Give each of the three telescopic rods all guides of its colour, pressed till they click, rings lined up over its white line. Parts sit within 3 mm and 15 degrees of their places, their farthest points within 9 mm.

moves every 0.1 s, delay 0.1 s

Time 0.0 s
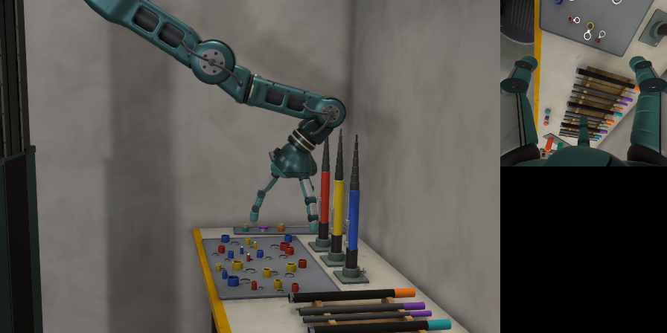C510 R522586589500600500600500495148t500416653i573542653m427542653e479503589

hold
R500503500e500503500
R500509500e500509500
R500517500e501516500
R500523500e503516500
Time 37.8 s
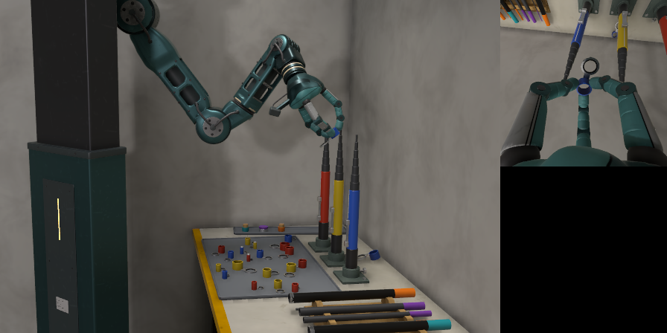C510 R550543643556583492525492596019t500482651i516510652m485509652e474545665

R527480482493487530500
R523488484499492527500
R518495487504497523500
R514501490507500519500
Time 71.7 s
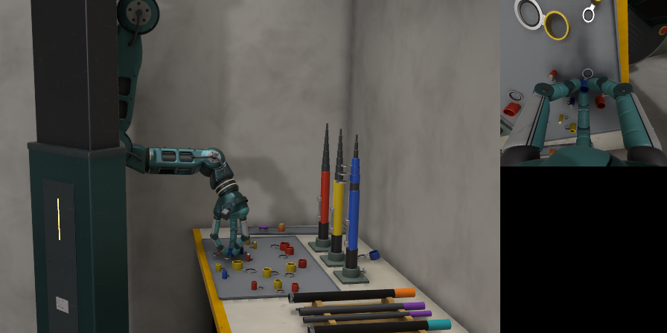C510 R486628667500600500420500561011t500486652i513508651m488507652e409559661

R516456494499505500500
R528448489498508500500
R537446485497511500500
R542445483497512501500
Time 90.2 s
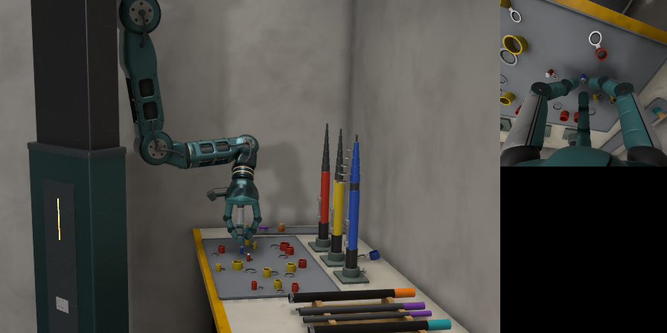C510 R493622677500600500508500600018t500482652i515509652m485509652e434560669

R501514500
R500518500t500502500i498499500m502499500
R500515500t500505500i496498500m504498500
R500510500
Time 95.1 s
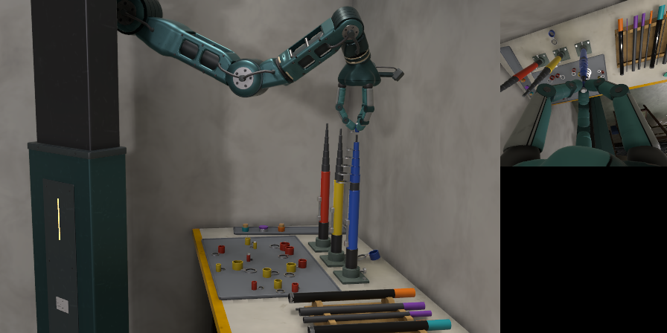C510 R562540633500600500442500419005t500489652i510505651m491505651e497513639

R500505500
R500504500
hold
R500501500
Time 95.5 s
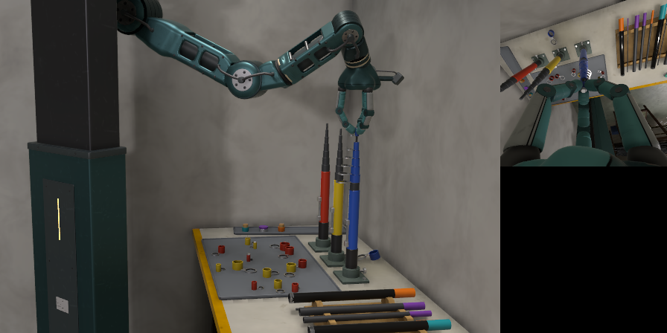C510 R562542633500600500442500419005t500489652i509505651m491505651e497514639

R500500500
hold
hold
hold
R500501500t500506497i493496496m507496496
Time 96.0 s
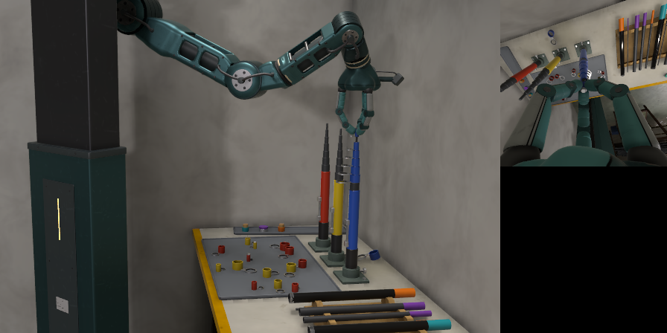C510 R562542633500600500442500419005t500489652i509505651m491505651e496514639

R500503500t500505497i495497497m505497497
R500505500t500503498i496498498m504498498
R500506500t500502499i498499499m503499499
R500505500t500501500i499499500m501499500
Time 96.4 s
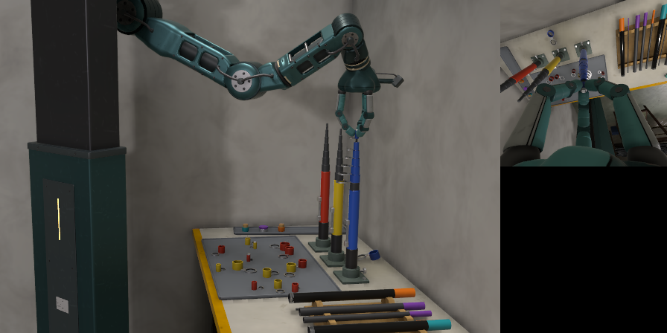C510 R562544633500600500442500419006t500489651i510506651m490506652e496514639

R500504500t500500501i501500500m500500499
Rt500499500m499500500
R500498500t500498499i501501499m499501499
R500491500t500497500i502501500m498501500
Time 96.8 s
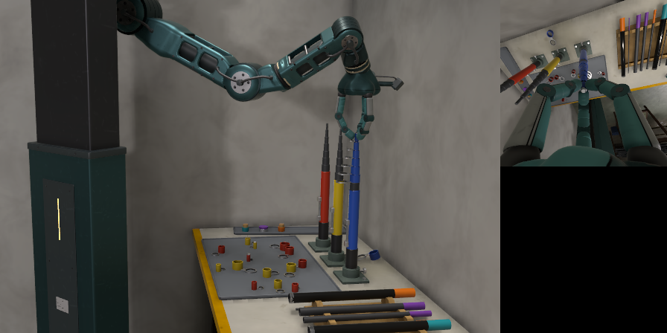C510 R562545633500600500442500419008t500487652i511506652m489506652e496515639

R500486500t500497500i503502500m498501500
R500489500m497501500
R500494500t500502501i499499501m501499501
R499497500t500504501m503498501
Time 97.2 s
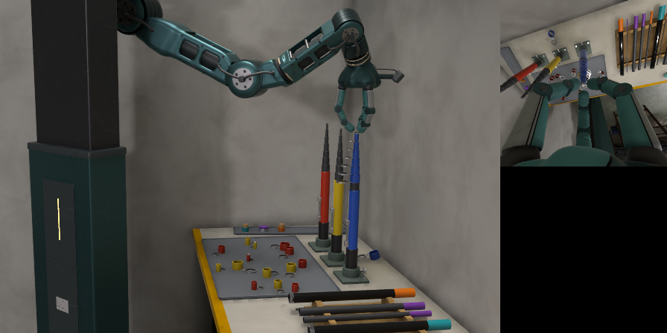C510 R562540633500600500442500419014t500484652i513508652m487508652e497513639

R499498500i497498501
R500499500t500506500i496497500m505497500
Rt500506500i495497500m505497500
Rt500506500i495497500m505497500
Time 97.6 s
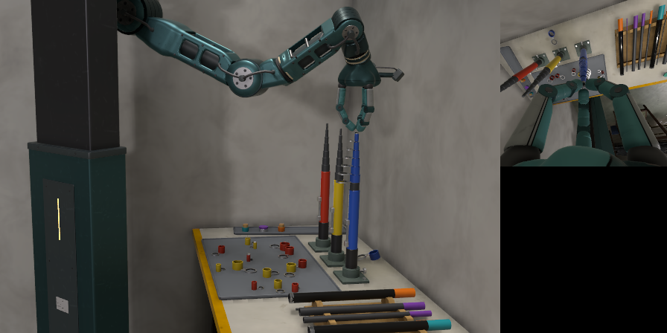C510 R562540633500600500442500419004t500490653i510506653m491505653e497513639

Rt500504500i495497500m505497500
Rt500505498i496498498m505497498
R500502500t500506497i495497497m506497497
R500504500t500505497i496498497m505497497
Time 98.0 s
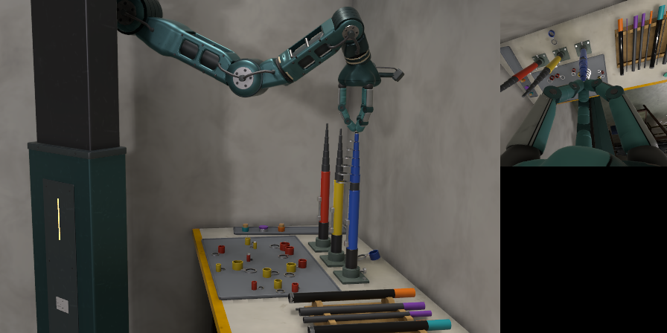C510 R562540633500600500442500419000t500493654i507504654m493504654e497513639

R499507501t500505498i495497498m506497497
R499510501
R500514500t500506498
R500519500i495497497
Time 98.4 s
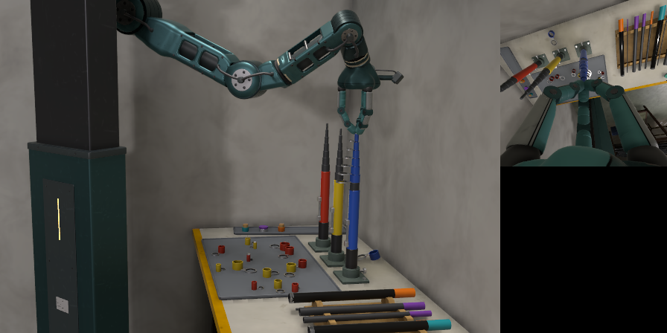C510 R562541633501600500442500419000t500493653i508504654m494503653e497514639

R500522500
R501524499
hold
hold
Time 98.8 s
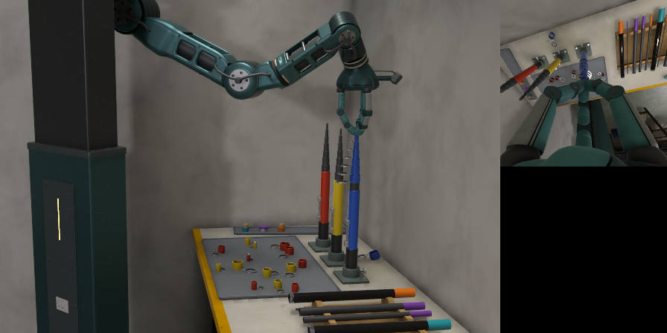C510 R562542633503600499442501419000t500494653i507504653m494504653e496514639

R501505500500500503500t500506497i493496497m507496497
R501489501498498501500
R503482504491491493500t500502499i498499499m502499499
R503480508483484485500t500497500i503502500m498501500
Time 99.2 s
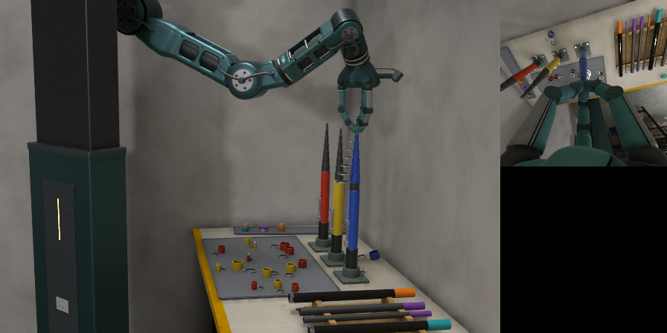C510 R563539633503600497444499417000t500494653i506504653m494504653e497514639

R501486512477478480500t500492499i508504499m493504499
R501491513474475477500t500487499i511506499m489506499
R503495513472473478500t500484499i514508500m486508499
R505498512471471480500t500484500i514508501m486508500
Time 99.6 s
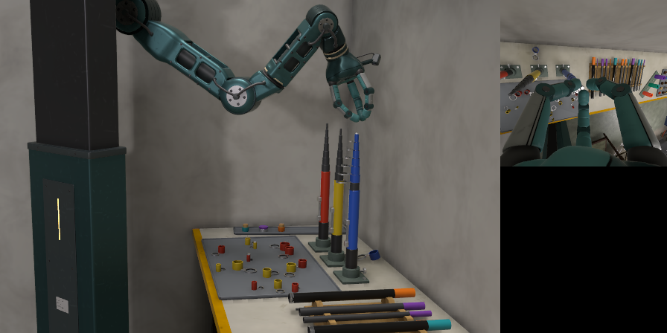C510 R565533637539587470472481406015t500483653i514508652m487508652e493524648

R505499511470470483500t500490500i509505500
R502499511469469486500
R501498512469469489500
R501498512468468491500
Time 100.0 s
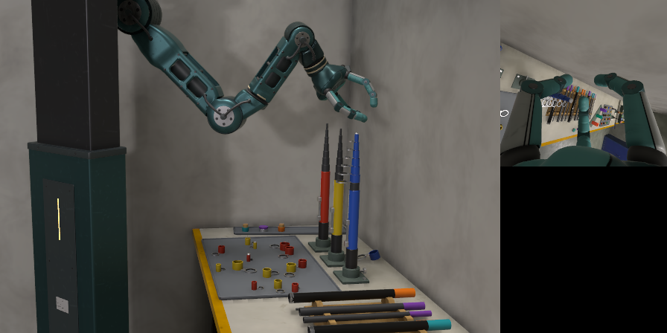C510 R567532642573557463504442419041t500471653i525514652m475514652e483537655

R502499511468468493500
R503500511468468495500
R504500511468468497500
R504499511468468499500
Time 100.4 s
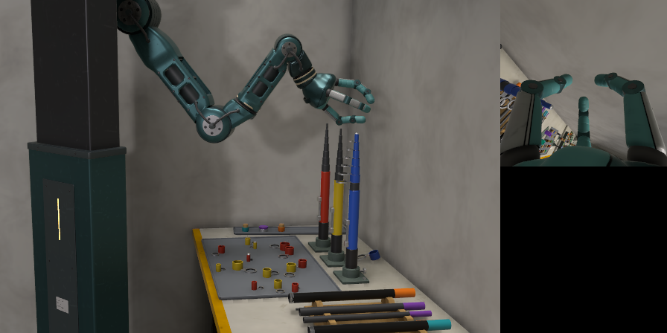C510 R569531648592535482527411463041t500471653i525514652m475514653e476543658

R504499512468468501500
R505500512468468502500
R507501512468467504500
R508501512469467506500
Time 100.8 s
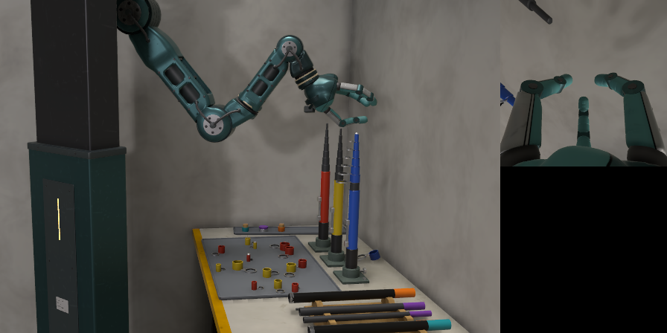C510 R571531653593535511532408523041t500471653i525514652m475514653e477543657

R508501513469468509500
R508501514469468510500
R508501514470467512500
R508501514470467513500
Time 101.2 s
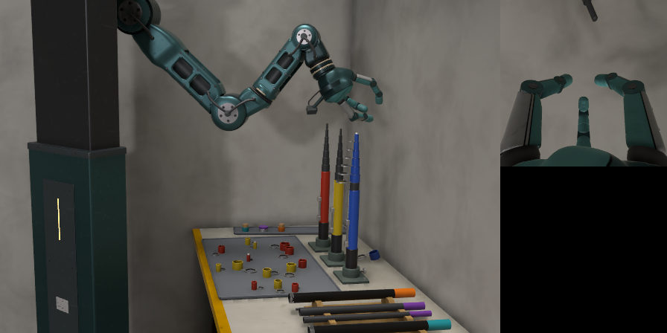C510 R574532659575557533518434573041t500471653i525514652m475514653e485535658

R509501514470468514500
R509503515470468514500
R510504515470467515500
R510507515471468515500
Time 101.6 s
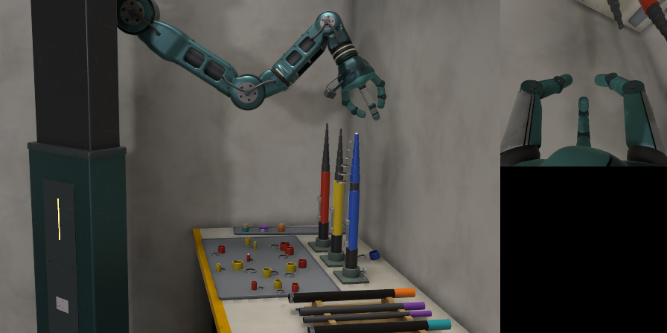C510 R577534665544585530484474595041t500471653i525514652m475514653e496522664

R510513514473470514500
R510521512476474512500
R506527508486484507500
R501532503
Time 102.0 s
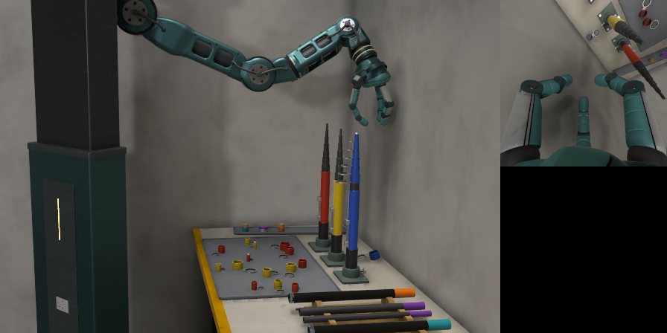C510 R581541670516598508448502585041t500471653i525514652m475514653e502511673

R499531499
R499527499500500499500
R500525499
R500525500
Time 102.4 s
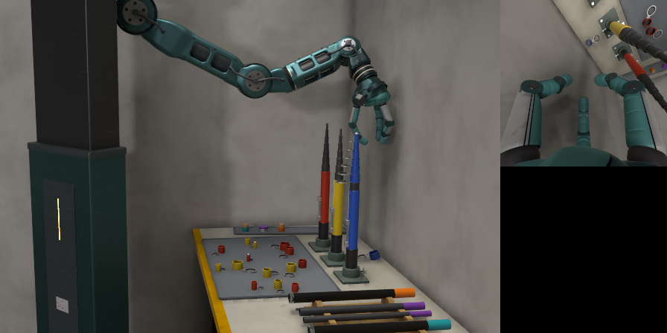C510 R581554670516599506446503584041t500471653i525514652m475514653e500516674

R500524500
R500524500
R500524500
R500523500
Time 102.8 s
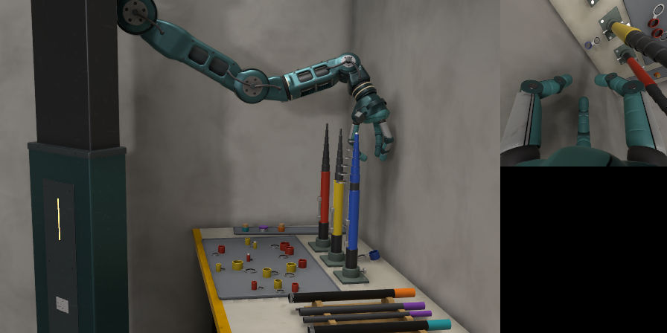C510 R581564670516599507446503584041t500471653i525514652m475514653e498519674

R499522500
R499519500
R500513500
R500507500
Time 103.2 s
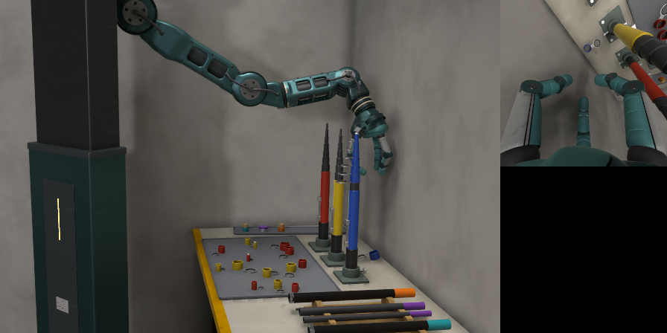C510 R581573670516598507446503584041t500471653i525514652m475514653e496521674

R500503500
hold
hold
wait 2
R500501500
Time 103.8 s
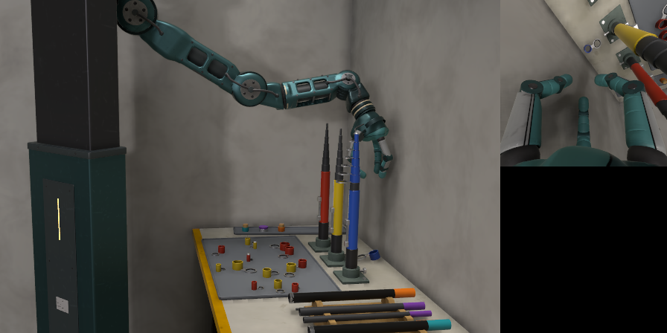C510 R581575670516598507446503584041t500471653i525514652m475514653e496521674

R500505500e500505500
R500511500e500511500
R500516500e500517500
R500520501e500520500
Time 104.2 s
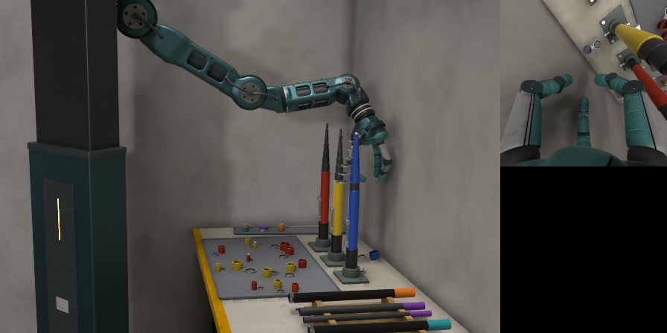C510 R581578670516598507446503584041t500471653i525514652m475514653e496523674

R500525500e500521500
R500526500e500521500
R500522500e500521500
R500520500e500521500
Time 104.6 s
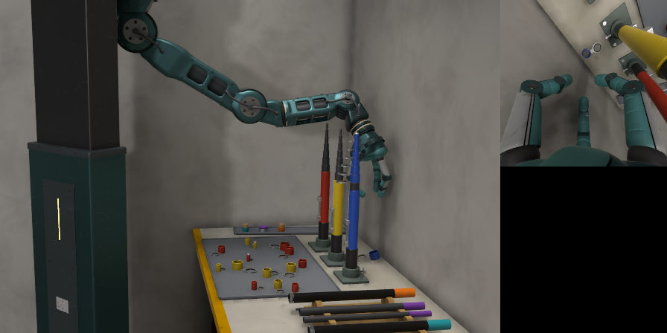C510 R581589670516598507446503584041t500471653i525514652m475514653e496532674

R500520500e500521500
R500521500e500521500
R500521500e500521500
R500521500e500521500
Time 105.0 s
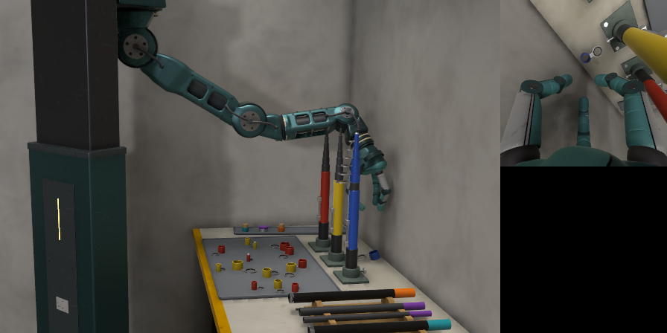C510 R581598670516598507446503584041t500471653i525514652m475514653e496541674

R500521500e500521500
R499521500e500521500
R500519500e500520500
R500519500e500520500
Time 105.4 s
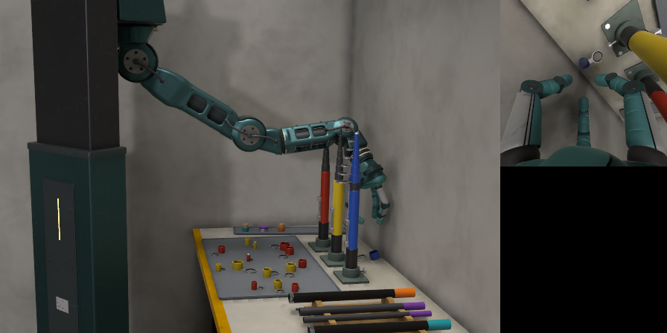C510 R581607670516598507446503584041t500471653i525514652m475514653e496551674

R500519500e500520500
R500519500e500520500
R500519500e500520500
R500520500e500521500
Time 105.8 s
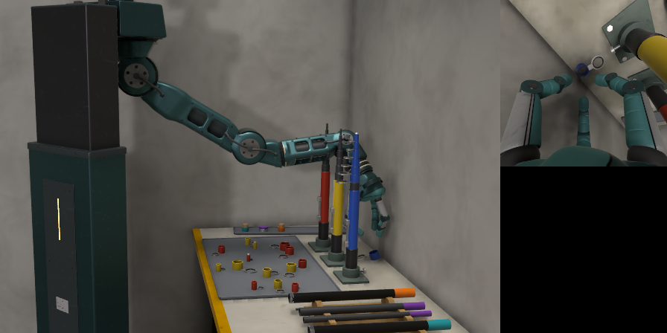C510 R581616670516598507446503584041t500471653i525514652m475514653e496559674

R500519500e500521500
R500514500e500520500
R500508500e500513500
hold
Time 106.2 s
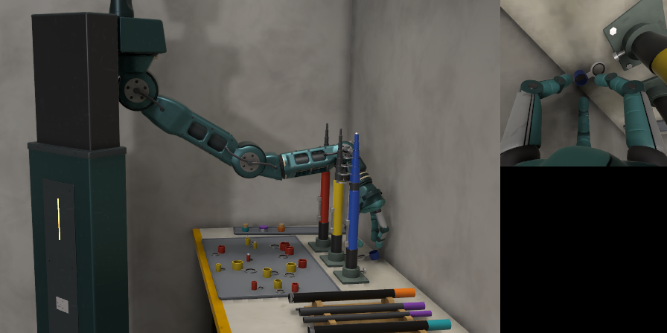C510 R581623670516598506446503584041t500471653i525514652m475514653e496568674

hold
hold
hold
R499503500
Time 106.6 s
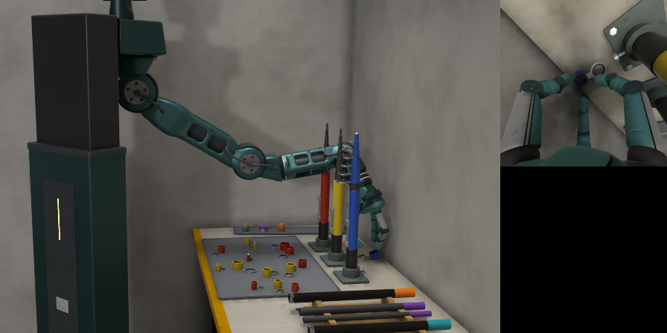C510 R581623670516598507446503584041t500471653i525514652m475514653e497569674

R499505500
R500509500
R500512501500501500500
R499514501
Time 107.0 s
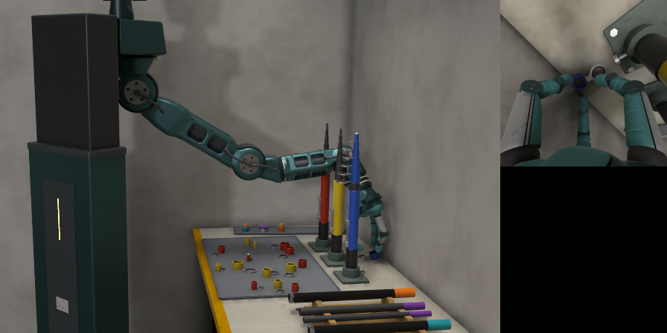C510 R581626670516598507446503584041t500471653i525514652m475514653e496570674

R499514500
R499511500
R500506500
hold
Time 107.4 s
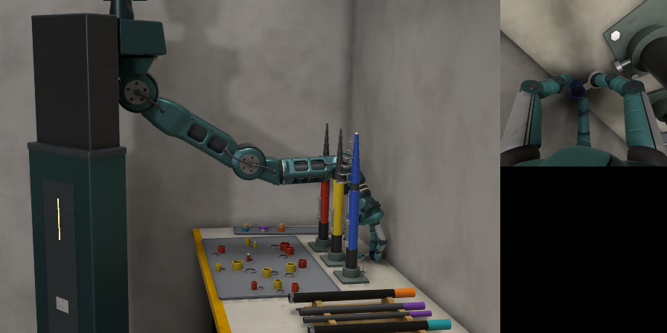C510 R580631670516598506447503585041t500471653i525514652m475514653e496570674

hold
Rt500503500i498499500m503499500
Rt500506500i496498500m504497500
hold
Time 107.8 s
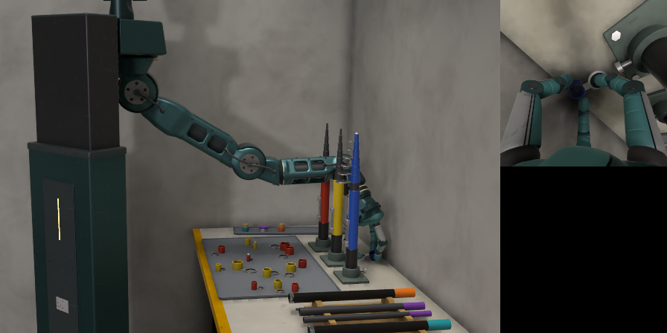C510 R581631670516598506447503585039t500472653i524514652m476514653e496570674

Rt500505500i496498500m504498500
Rt500502499i499499499m502499499
Rt500505498i495497498m506496497
Rt500508496i491495496m510494495
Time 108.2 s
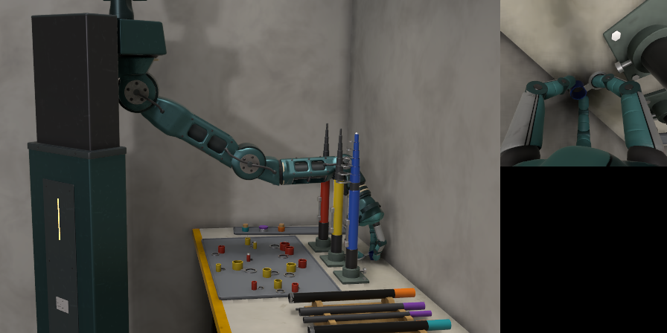C510 R581631670516598506447503585032t500476653i521512652m478512653e496570674

Rt500509496i490495496m511494495
hold
Rt500504498i497499499m507496497
hold
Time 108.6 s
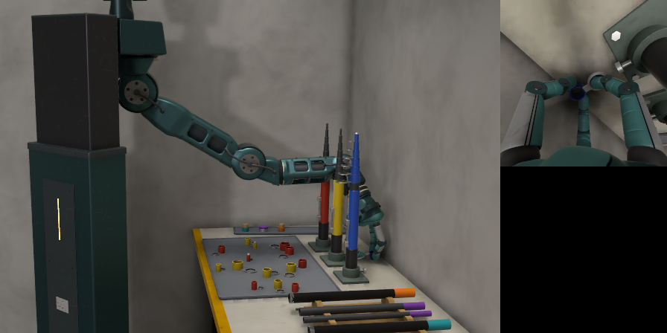C510 R580631670516598506447503585028t500478652i518510651m479512652e496570674

hold
R500499500
R500495500e500495500
R500489500e500488500
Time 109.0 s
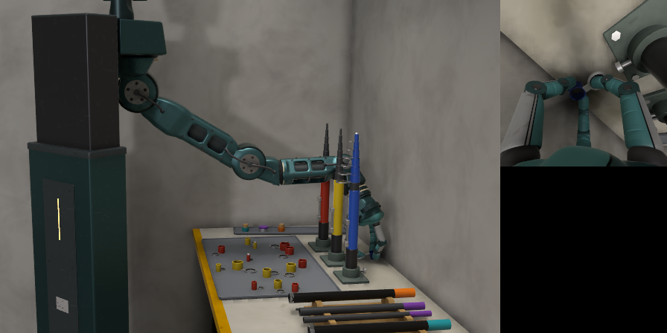C510 R580631670516598506447503585029t500477652i519511651m479512652e496570674

R500483500e500482500
R500479500e500480500
R500475500e499481500
R500475500e499482500
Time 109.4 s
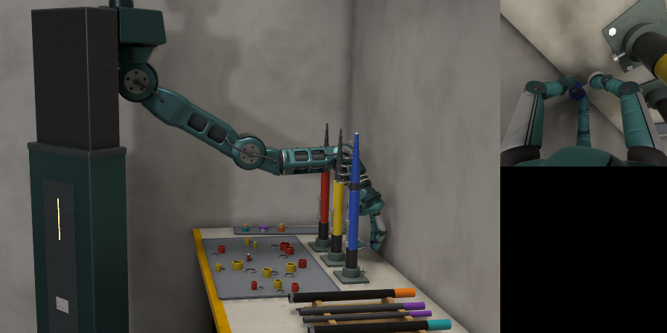C510 R581623670516598506447503585029t500477652i519511651m479512652e496563674

R499479500m507495497e499482500
R499482500m507495497e500480500
R500480500m507494497e500479500
R500480500m507494497e500479500
